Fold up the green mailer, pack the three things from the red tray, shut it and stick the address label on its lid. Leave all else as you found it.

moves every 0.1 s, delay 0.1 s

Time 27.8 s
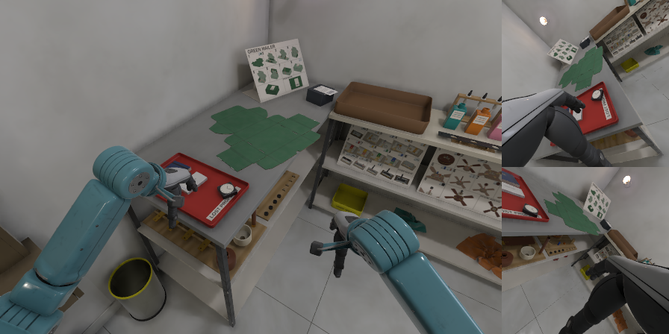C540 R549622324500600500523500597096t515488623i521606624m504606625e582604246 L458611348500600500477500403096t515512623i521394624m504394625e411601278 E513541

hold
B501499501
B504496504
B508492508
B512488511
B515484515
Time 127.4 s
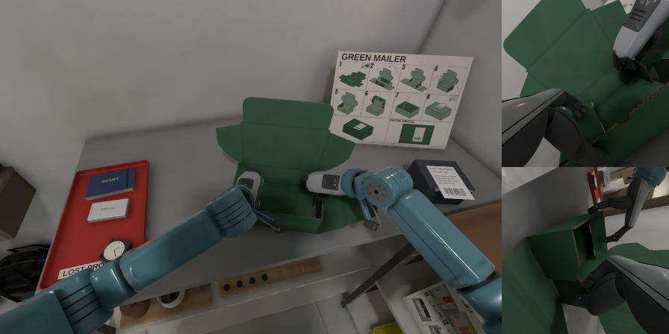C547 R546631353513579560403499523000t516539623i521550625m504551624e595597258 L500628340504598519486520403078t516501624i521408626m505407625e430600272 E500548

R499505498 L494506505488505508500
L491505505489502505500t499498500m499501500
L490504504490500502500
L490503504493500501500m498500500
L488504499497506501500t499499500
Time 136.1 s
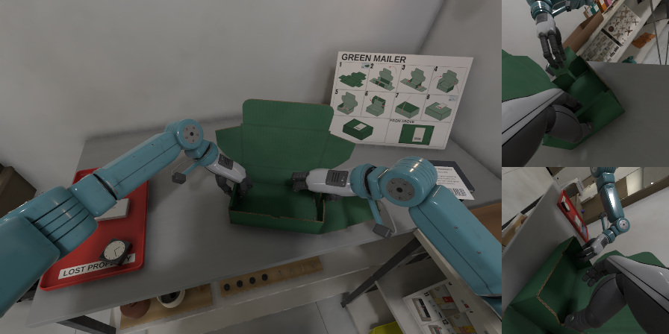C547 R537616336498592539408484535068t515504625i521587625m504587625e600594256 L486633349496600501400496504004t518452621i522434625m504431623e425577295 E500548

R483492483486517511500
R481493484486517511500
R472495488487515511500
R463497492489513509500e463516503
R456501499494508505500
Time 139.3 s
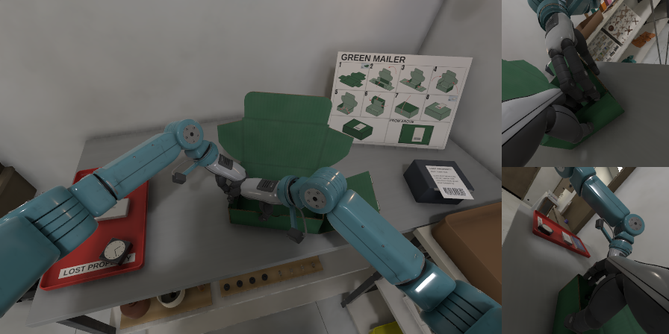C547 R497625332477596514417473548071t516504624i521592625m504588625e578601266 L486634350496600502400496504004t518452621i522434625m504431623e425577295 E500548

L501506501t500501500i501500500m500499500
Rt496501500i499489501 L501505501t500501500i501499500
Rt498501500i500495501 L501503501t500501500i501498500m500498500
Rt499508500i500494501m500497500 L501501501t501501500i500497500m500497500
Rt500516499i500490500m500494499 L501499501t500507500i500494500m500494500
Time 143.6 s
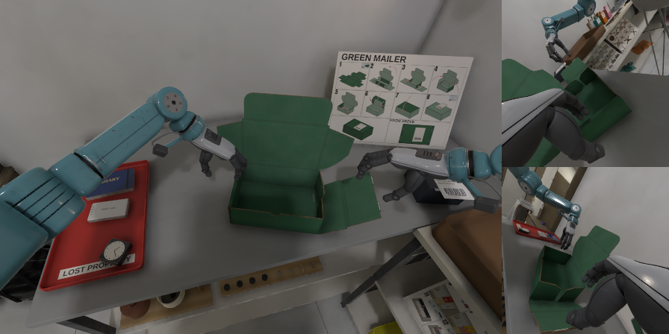C547 R570605333463593506431469566059t515510625i521584625m504584625e614584248 L481618353500600500400500508060t515491625i521416625m504416625e422571298 E500548

L500514500
L500513500
L499513500
L499516500
L498517500
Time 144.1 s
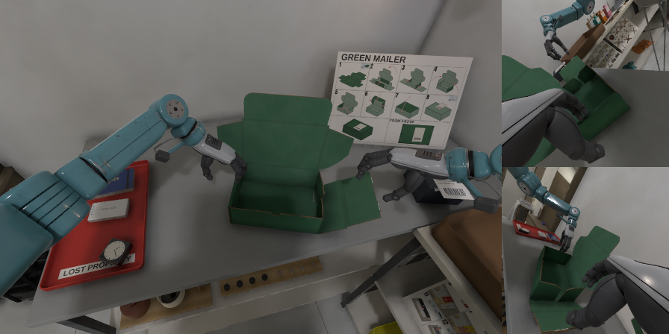C547 R570605333463593506431468565059t515510625i521584625m504584625e614584248 L481622354502600501400502508059t515491625i521416625m504417623e423572298 E500548

L497516499m499497503
L496515499499500503500i500499500m499496504
Lm499496505
L496512499m499495505
L497511499m499494506
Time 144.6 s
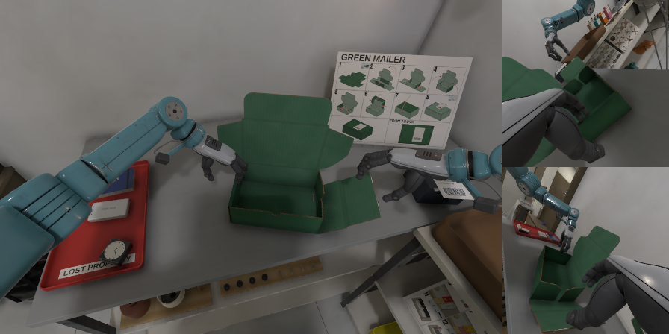C547 R570605333463593506431468566059t515510625i521584625m504584625e614584249 L482623355504600501400504509058t515491625i521416625m504419623e423573298 E500548

L497511499
Lm499494504
Lm500493503
hold
R503502501499501501500
R517508498497506505500 Lm499493503
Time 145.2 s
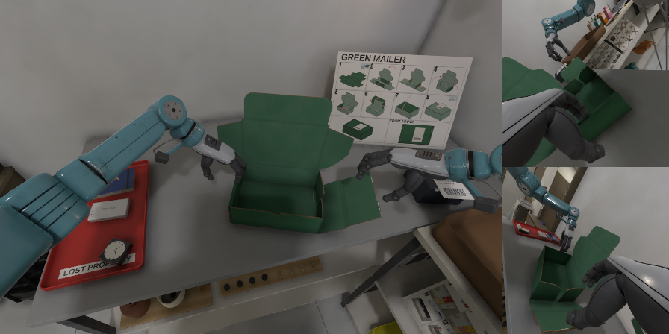C547 R570605333463593506431468566059t515510625i521584625m504584625e614584248 L481622355504600501400504508059t515491625i521416625m504417625e423573297 E500548

R531516496496511509500 Lm499493503
R537522495496512510500 Lm499493503
R535526495496510509500
R530530496497506507500 Lm499492503
R524533498499503505500
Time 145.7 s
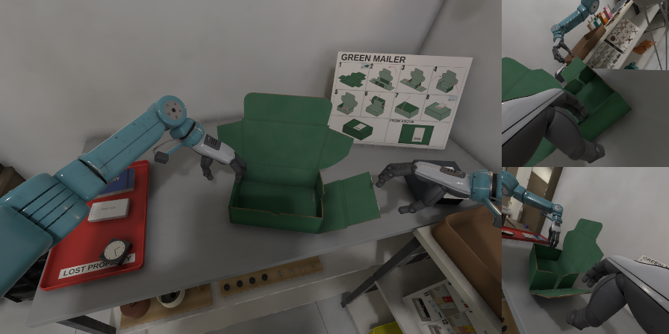C547 R584613330451587507448464577059t515510625i521584625m504584625e614587240 L481622355504600501400504508059t515491625i521416625m504417625e423573297 E500548

R507530501 Lm499492503
R488525503
R477518505 Lm499491503
R475511505
R478499504
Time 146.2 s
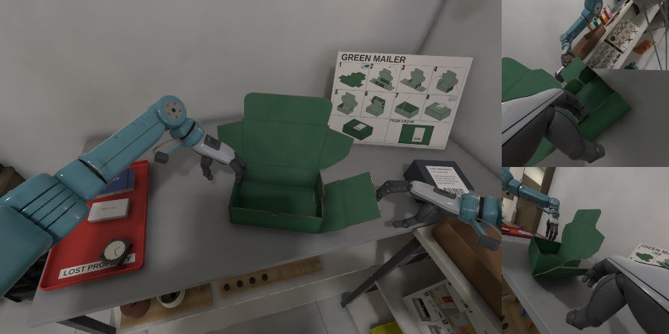C547 R585627330447585508452462579059t515510625i521584625m504584625e609592241 L481622355504600501400504508059t515491625i521416625m504417625e423573297 E500548

R481489504500499500500
R482486506503495499500 Lm499491503
R481488509507490499500
R480491510509486499500
R480493511510483499500 Lm499490503
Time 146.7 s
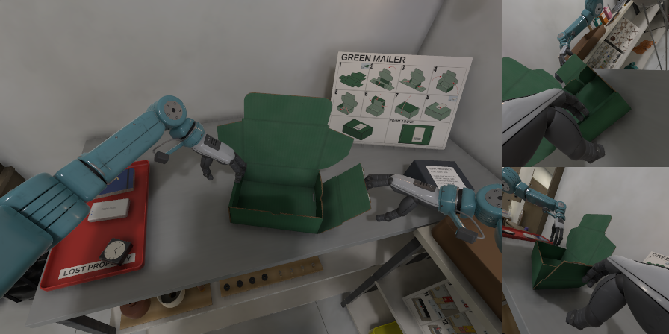C547 R574623333448585509445459573059t515510625i521584625m504584625e607593243 L481622355504600501400504508059t515491625i521416625m504417625e423573297 E500548

R477497514511480498500
R475499517513478498500
R474501517513478498500 Lm499490502
R475502516512480498500
R477501513508486496500
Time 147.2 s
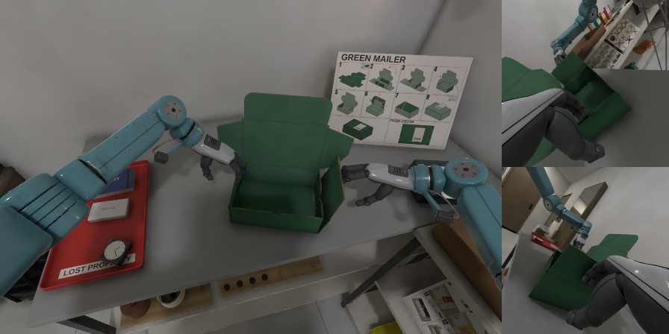C547 R561621340448585508423449538059t515510625i521584625m504584625e600592261 L481622355504600501400504508059t515491625i521416625m504416625e423573297 E500548

R478499509504492493500
R478498506500497489500
R476498505498500485500i500504500
R476501505497501481500i500506500 Lm499490503
R478506504497501479500i500507501
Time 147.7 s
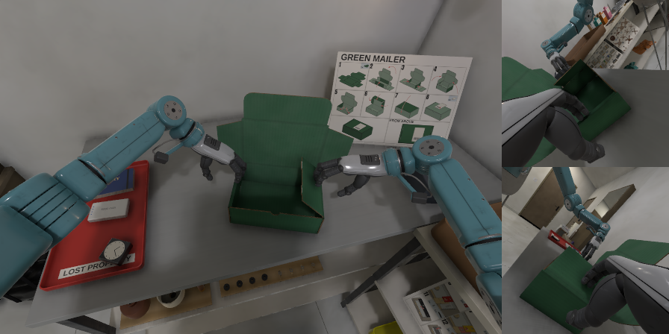C547 R550620344461592506411461522056t515510625i521579625m504583625e595590270 L481622355504600501400504508059t515491625i521416625m504416625e423573297 E500548

R484512503497500479500
R490516502497500481500i500503500m500502501
R497519502498500485500i500499500
R502521501498500490500i500498500m500502501
R505521501498500493500
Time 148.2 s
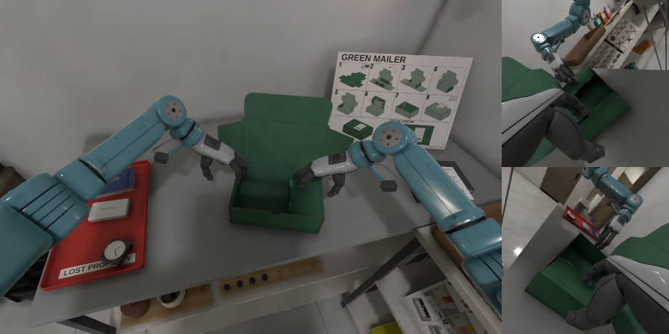C547 R544626345495600501403495523060t515510625i521586626m504584625e592587276 L481622355504600501400504508060t515491625i521416625m504416625e423573297 E500548

R506519500499500495500m500501500
R505512501
R502506501i500499500m500499500 Lm499491504
R501503501500500499500m500498500
Ri500498499
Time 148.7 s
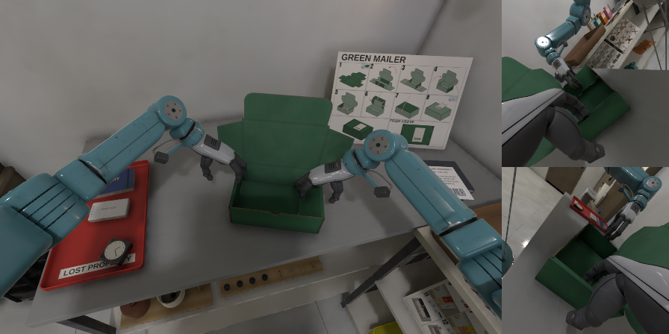C547 R546633345502600500403502523061t515510625i521585626m504586626e591588276 L481622355504600501400504508060t515491625i521416625m504416625e423573297 E500548

Rm500498500
hold
Rt500504500i500500501m500501500
Rt502519500 Lm500490502
Rt502521500i500492500m500493499
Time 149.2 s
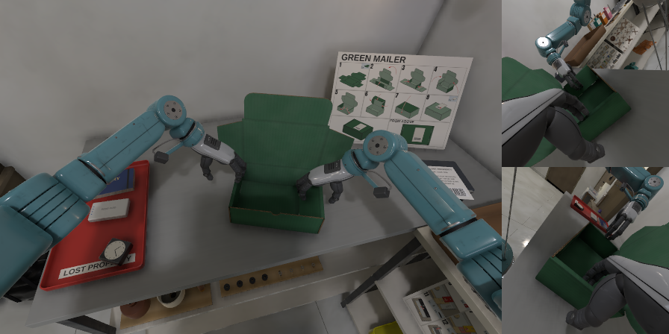C547 R546633345503600500403503523060t515510625i521584625m504586626e591588276 L481622355504600501400504508059t515491625i521416625m504416626e423573297 E500548

Rt502520500i500486500m500487500
Lm499490502
Ri500492500m500493501
hold
Rt500504498
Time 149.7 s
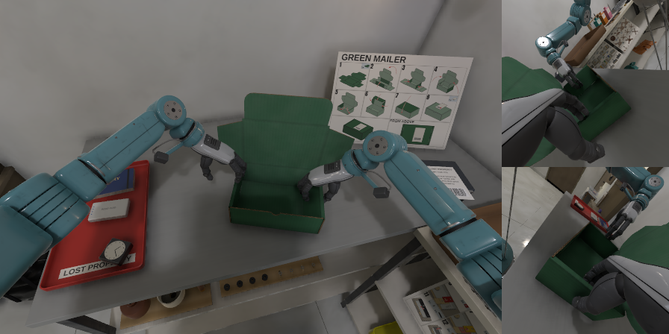C547 R546634345503600500403503523027t518533625i521575626m504576626e591588276 L481622355504600501400504508060t515491625i521416625m504416625e423573297 E500548

Rt500505498
Rt499505498
Rt499507497
Rt499507497i500498500
hold
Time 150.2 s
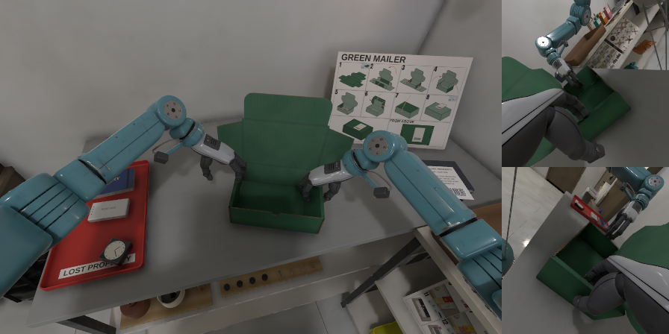C547 R546634345503600500403503523025t517535624i521575626m504576627e591588276 L481622355504600501400504508060t515491625i521416625m504416625e423573297 E500548

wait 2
R499500502
Lm498491503
R499500502
hold
R499500502
hold
Rt499504499i500490498m500494498
R500501503t501517493i499481495m500489496 Lm499490503
R501502504t502530486i499475492m500486495
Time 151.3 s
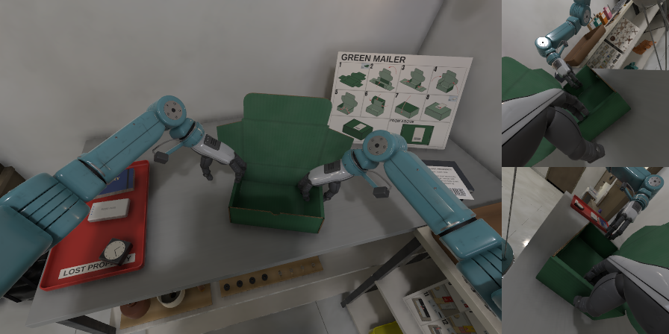C547 R546634345503600500403503523024t517535623i521573626m504575626e591588276 L481622355504600501400504508059t515491625i521416625m504416625e423573297 E500548

R502503505499499500500t503531484i499480493m500491497
R502503505t503532484
R501503504
R502504504500500502500m500492498 Lm500491502
R503504503501500508500
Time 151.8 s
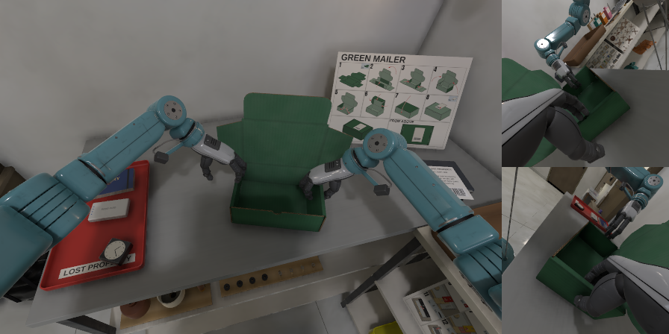C547 R547634346503600499403503522017t516537623i520567625m504570624e590587278 L481622355504600502400504508060t515491625i521416625m504415625e423573298 E500548

R504504502502500513500
R504504501502500516500 Lm500492502
R503503501502500516500t503527486i500481494 Lm500492503
R501502501502500516500t503523488i500484495m501493498 Lm500492503
R500502501502500515500
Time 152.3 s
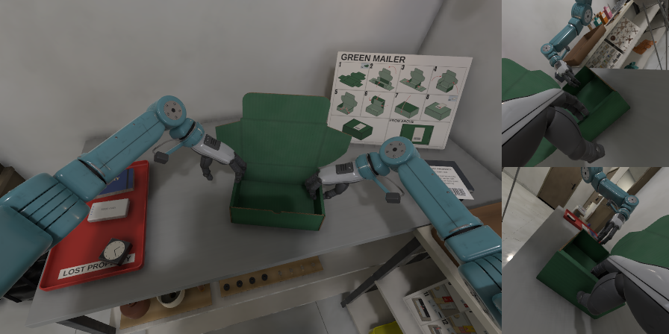C547 R548635346480598503404480521004t516545620i520562624m504565623e591589274 L481622355504600502400504508060t515491625i521416625m504416625e423573297 E500548

R499502501502500511500m500492497
Ri499483493
R497501501499500497500 Lm499492503
R496501502498500492500
R496501502498500490500
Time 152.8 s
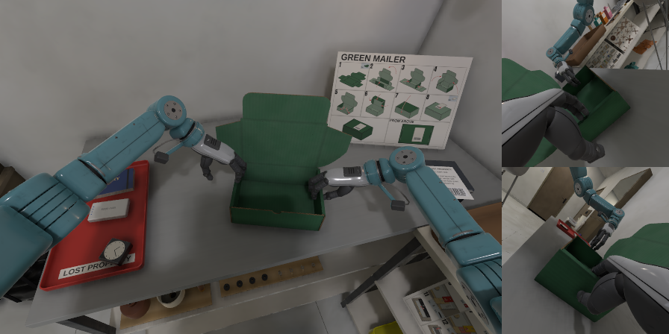C547 R548635346468595505408468521004t516545620i520563624m504565624e590591273 L481622355504600502400504508060t515491625i521416625m504416625e423573297 E500548

R496502502498500490500
R496502502499500490500
R496503502499500489500
R496503502498501489500 Lm500492503
R496504502498501489500
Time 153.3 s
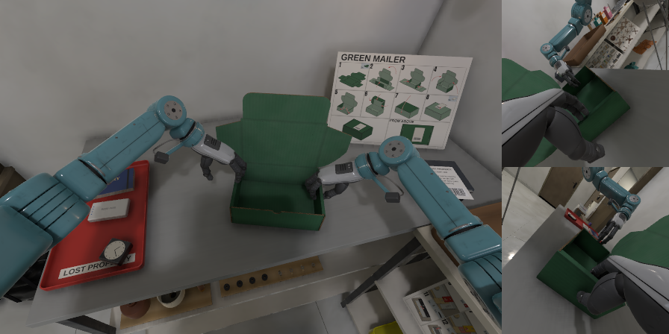C547 R548635347487599503403487521004t516545621i520562624m504565624e591589275 L481622355504600502400504508060t515491625i521416625m504416625e423573298 E500548

R496505502498500488500
R497505502498500489500
R498505501499500493500i500485495m501493497
hold
hold
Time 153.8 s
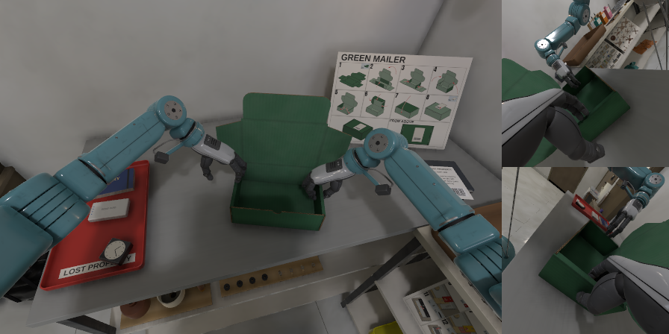C547 R548634347505600500402504522004t516543621i520561624m504564623e590587278 L481622355504600502400504508060t515491625i521416625m504416625e423573298 E500548

L503493497t500496500i500505500m500502501
L511476494498500503500t500490500i500510500m500510500e496490505
L527474489499500500500t500488500i500512500
L539487483499500498500t500489500i500512500m500513499
L546497480499500496500t500491500i500505500m500506500
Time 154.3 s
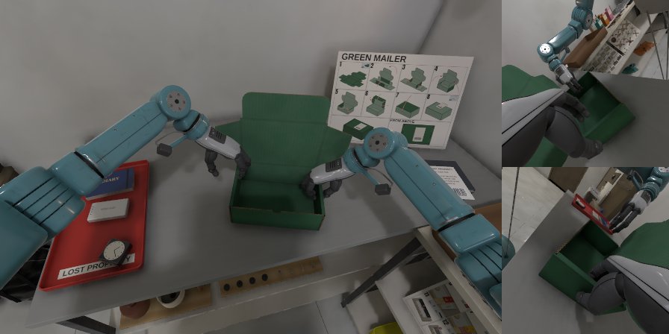C547 R548634347505600500402504522004t517543621i521561624m505564623e590587277 L487614351503600500400502508043t515483625i521425625m504423626e422570298 E500548

L548500480499500495500t500497500i500504500m500505500
L547501480499500495500t500501500i500501500m500501500
L547501480500500496500t500495498i500505499m500503499
L547501480500500496500t500498500i500501500m500502500
L547502480499500495500t500494499i500503499m500502499
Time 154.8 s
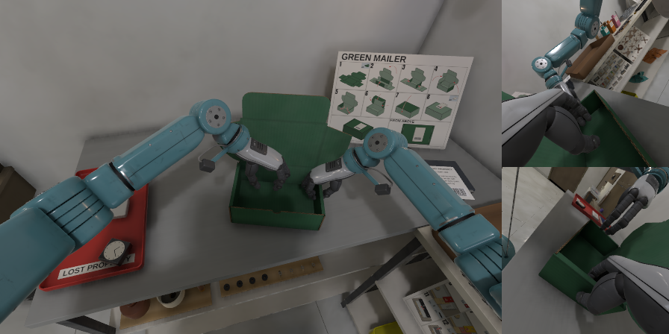C547 R548634347505600500402505522004t517543621i521561624m505564623e590587277 L512614340510600499401510508029t515475624i521433625m504431625e433575297 E500548

L547501480499500495500t501490498i500505499m500503499
L545503482500500496500t500501500i500499500m500500501e525503497
L534510488500500497500i500497501m500499501e521502497
L521516495e515501497
Ri499486495m500492497 L509513498e507500498
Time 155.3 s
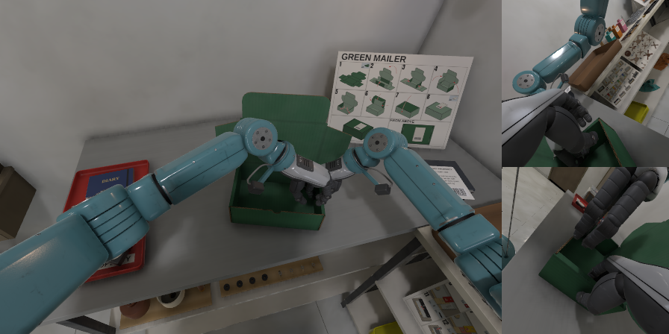C547 R548634347505600500402504522004t517543621i521561624m505564623e590587277 L536615330517599498402517508023t516471624i521434625m504433626e446578295 E500548

hold
L500501501
hold
L500501502
L501504504500498500500
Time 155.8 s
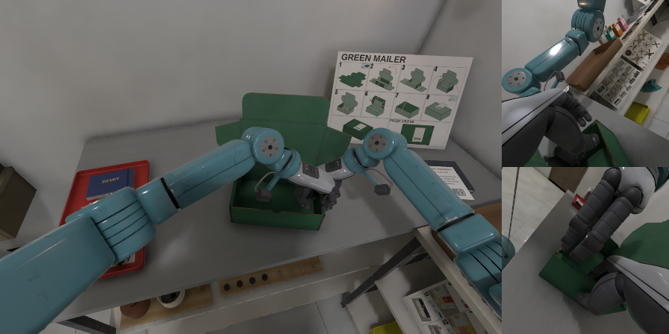C547 R548634347505600500402504522004t517543621i520562624m504564623e590587277 L538619329518598498402518508026t515473624i521433625m504432626e448578295 E500548

L501508507500497500500e502498502
L501510505e501497502
L500510503e500498501
L500511501
L499514501e500501500
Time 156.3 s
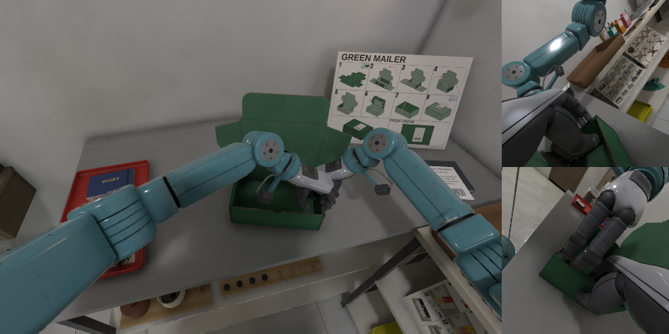C547 R548634347505600500402505522004t517543621i520562624m504564623e590587277 L539622331518598499402518505025t515473624i521433625m504433625e449577296 E500548

L498516501e500500501
L497517501
Rt504524488i500486495m500491496 L496516501m500496504
Li500499500
Lm500495505
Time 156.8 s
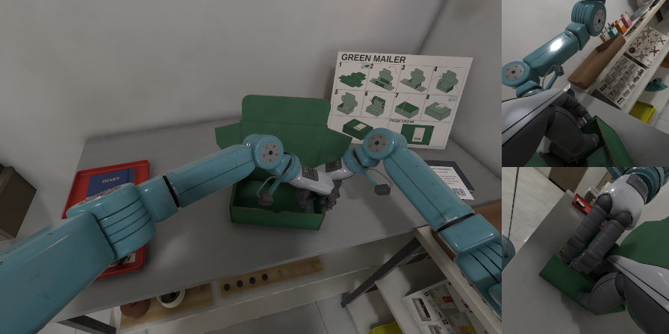C547 R548634347505600500403505522004t516544621i520562624m504564623e590587278 L540623331520598499402520506024t515474624i521433625m504435622e449576296 E500548

Lm499494506
Rt503518491i500489496m500493496
R500504500t501506498i500496499m500498499 Li500499501m499493507
Rt500499500i500501500m500501500 Lm499492507
R499503500t500499500i500501500m500501500 Li500499501m499491507
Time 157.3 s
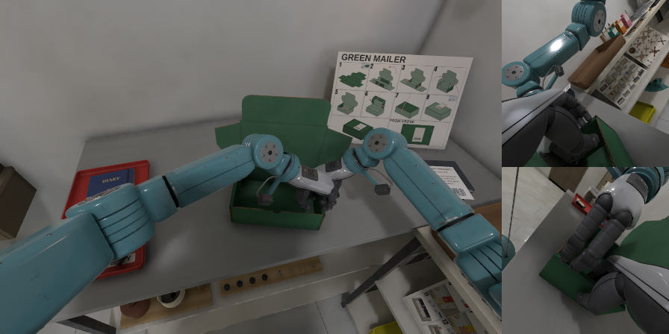C547 R548634347505600500403505522006t516543622i521562624m504565623e590587278 L540623331521598499402521506025t515474624i521432626m504436623e448576296 E500548

R499501500499500500500t500499500i500502500m500502500 Lm499490506
R499500501t500499500i500502500m500502500 Lm499490506
R499499502t501492500i500506500m500506500 Li500501499m499489506
R499499501t500479502i500512501m500512502
R499499501t500472501i500517501m500517502 Lm499488506
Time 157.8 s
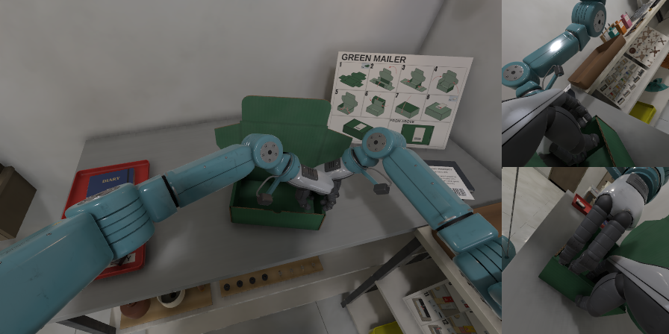C547 R547634347505600500403505522018t516536622i521567624m504570623e590587278 L540623331521598499402521506025t515474624i521432626m504434625e448576296 E500548

Rt499477502i500516501m500516502
R501500502t499488500i500509500m500509500
Ri500502500m500502500
Rt500499500m500498500
Lm499502502
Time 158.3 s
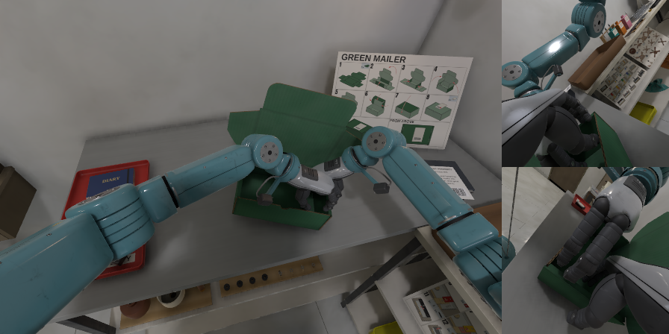C547 R547633347505600500403505522060t515510624i521584625m504586625e590587278 L540623331521598499402521506033t515474624i521432625m504419629e448577296 E500548

Lm499513499
R500501501 Lm500521497
R500502501 Lm500525496
Lm500527495
Lm500528494
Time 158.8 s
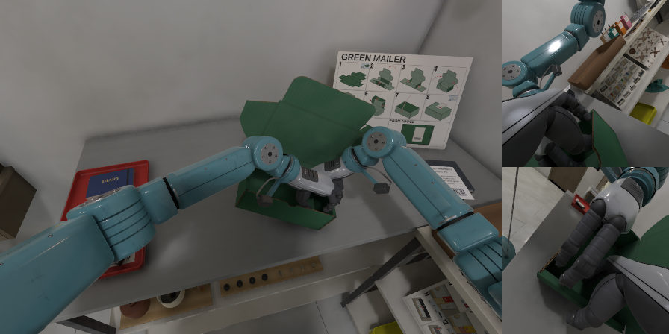C547 R547634347505600500403505522059t515510624i521584625m504584625e590587278 L540623331522598499403522506035t515474624i521432625m504416629e448577296 E500548

Lm500526494
Lm500518496
R501495501 L494508502i500492502
R503481501500499502500 L492481504499499503500i500496501m500498501
R503470501500499503500 L481469508500499504500i500499500m500490503
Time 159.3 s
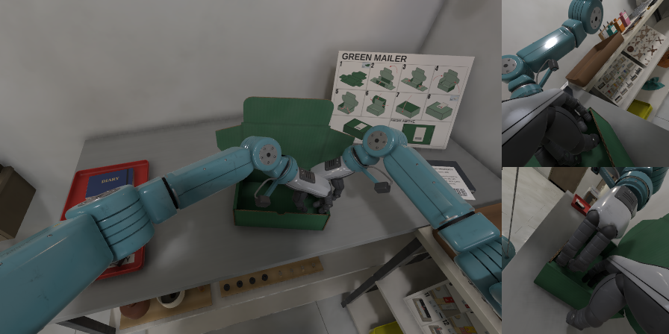C547 R547632346505600499402505521059t515510624i521584625m504584625e590586277 L538624331518598498402518505020t515474624i521432625m504445622e448577295 E500548

R503468501500498503500 L468478513500500505500m500489503e477484510
R509473501500498502500 L460489517500501505500m500492502e475487508
R519482500500499502500 L457493519500501505500e475490504
R521491498 L457493519501500505500e477490503
R512497498 L457493518501500506500
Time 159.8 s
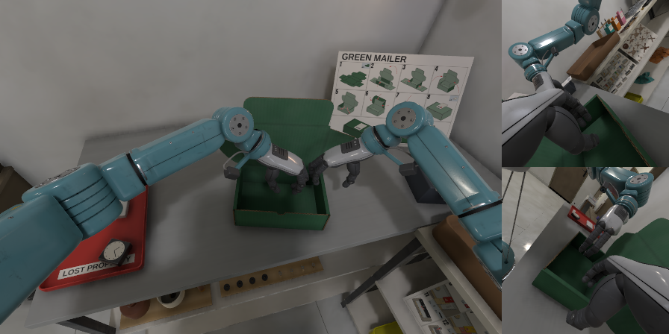C547 R553618347500600500402500519059t515510624i521583625m504584625e595582279 L519615340510600499401510505026t515474624i521432625m504433625e436570300 E500548

L457494518500500506500
L457495519500500505500
L465496516500500504500
L482497508
hold
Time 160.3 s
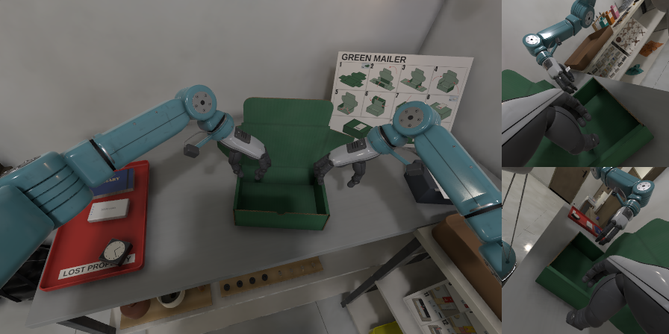C547 R555618346500600500402500519059t515510624i521583625m504584625e596581278 L498612349501600500400501505026t515474624i521432625m504433625e426566301 E500548

L501500500500500501500
hold
L500501500
hold
R500500499 L500502499
hold
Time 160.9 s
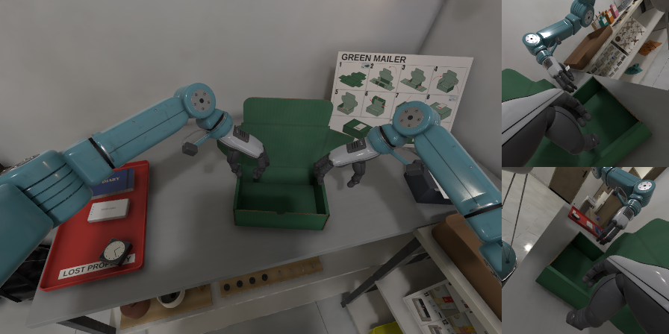C547 R555618346500600500402500519059t515510624i521583625m504584625e596581278 L497612349500600500400500505026t515474624i521432625m504433625e426565301 E500548

L499501500
hold
hold
R504506502500498500500
R508512504500496500500
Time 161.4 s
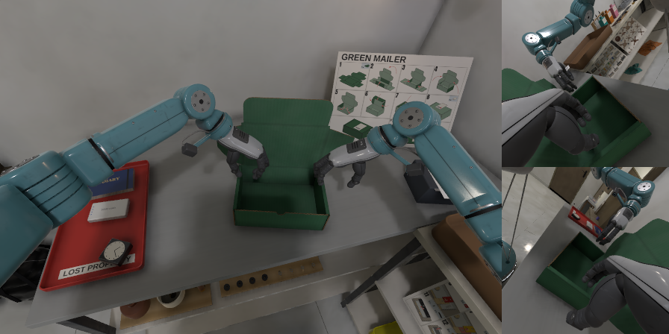C547 R555618346500600500402500519059t515510624i521583625m504584625e596582278 L497612349500600500400500505026t515474624i521432625m504433625e426565301 E500548

R506514503
R502514501
R501514499
R501516499m500501501
R502517499i500501500
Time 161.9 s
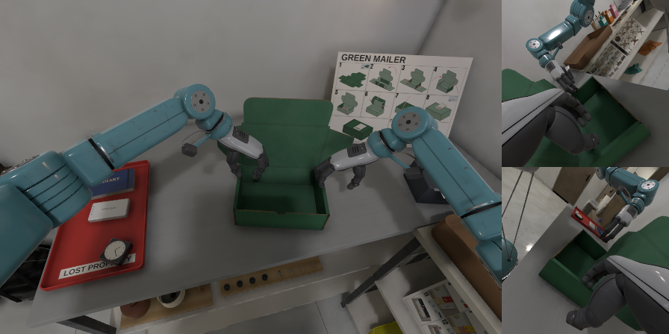C547 R556622348498600501401498515058t515510624i521583625m504583623e595582279 L497612349500600501400500505026t515474624i521432625m504433625e426565302 E500548

R503517499m500503503
Rm500503504
hold
Rm499504505
Rm499505506
Rm499506506
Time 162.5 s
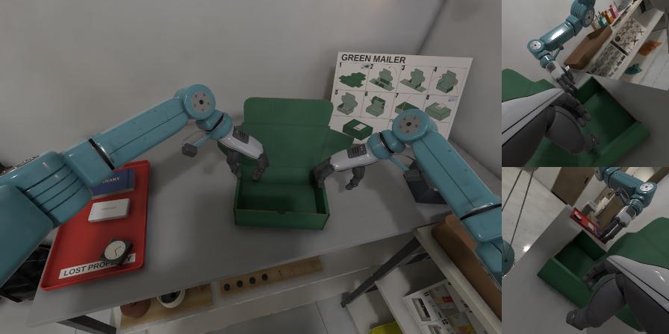C547 R556623348496600502401496515058t515510624i521584625m505581622e595582279 L497612349500600501400500505026t515474624i521432625m504433625e426565302 E500548

Rm499507506
Rm499508506 L499502503
L488507505500498500500
Rm498509505 L477513508500497500500
Rm498509505 L473518509500497500500
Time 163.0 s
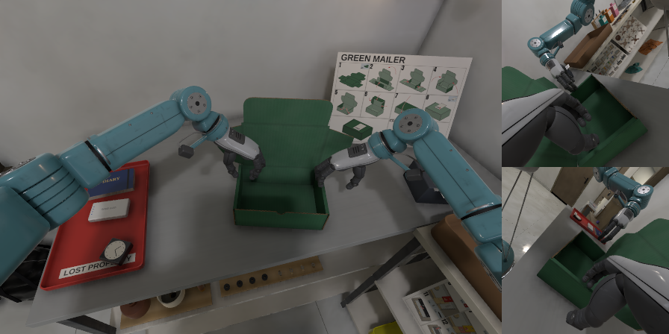C547 R556622348496600503401495515058t515510624i521584625m505582625e595582279 L494614350500600501400500504026t515474624i521432625m504433625e424566301 E500548

L477521508499497500500
Rm498510505 L487519505
Rm498511504 L496516503
L500514502
Rm498512504 L499515502i500499501m500499500
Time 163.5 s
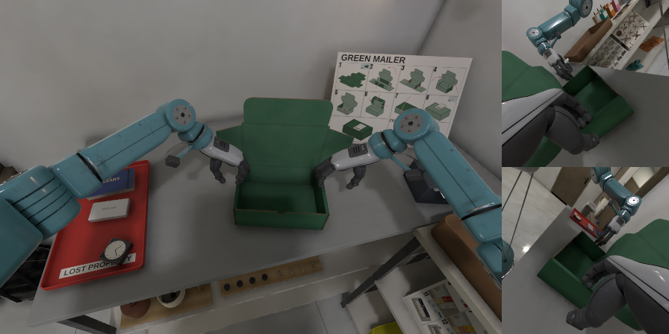C547 R556622349496600503401495515059t515510624i521584625m504582625e596582279 L486622353501600500400501500025t515474624i521434624m504434625e421570299 E500548

L498518502
R502520500 L498520502m500497501
R502521500 L497521502500500503500i500496502m500496501
Li499494503m500495502
Rm499511503 Lm500494502
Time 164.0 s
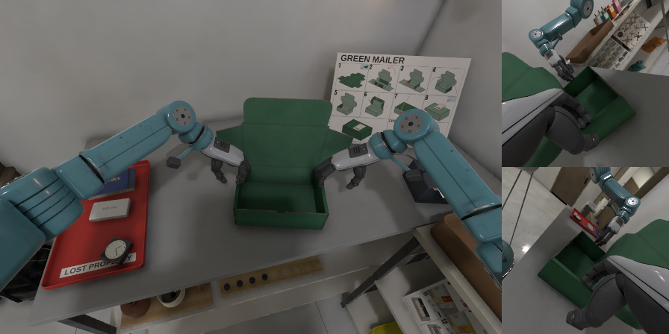C547 R557622349495600503401495515059t515510624i521584625m504583625e595582280 L487622354504600501400504501023t515474624i521436624m504435624e422570300 E500548

R502521500 Li499493503
Li499491503m500494502
Rm499511504 Lm500495502
R501518500t500498500i500502500m499513503 L496518503i500490503
R501506500 L498500503500499504500i500489503e495494502
R501492500i500501500m499514503 L503481502500497504500i500489503
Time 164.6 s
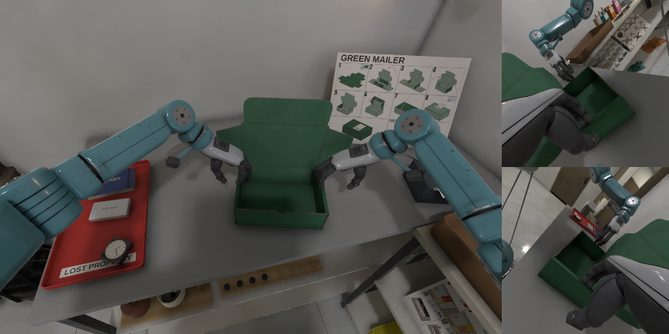C547 R557622349496600503401496516061t515509624i521585625m504585625e596582279 L486622353503600501400503501026t515474624i521435625m504431625e421570299 E500548

R499479500 L521477500500491502500m500500501
R500468499499502498500m501497499 L537486496500485502500i500504498m500503499
R507478496497512499500m501490498 L545501495500482502500i500507498
R513492497495524499500m501490498 L545513498500482501500m500503499
R516498497494529501500 L538528502500486500500
